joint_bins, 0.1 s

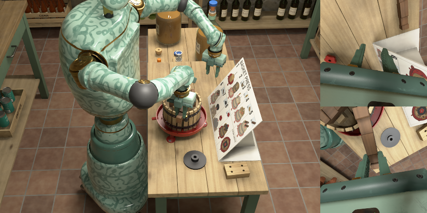R joints 114 30 -118 118 -107 78 -24, 392 -117 235, 1 0 -100, 100 -9 1, 21. L joints 72 57 -83 103 104 -96 -28, 450 300 142, 0 0 -100, 97 -23 0, 39. Torso joints 363. Base. Camera 650 -1197 1366, -22 68 -70, 96 30 -1

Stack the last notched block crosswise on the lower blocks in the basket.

129 118 133 133 129 129 123 1 125 127 130 109 127 135 126 100 128 128 128 128
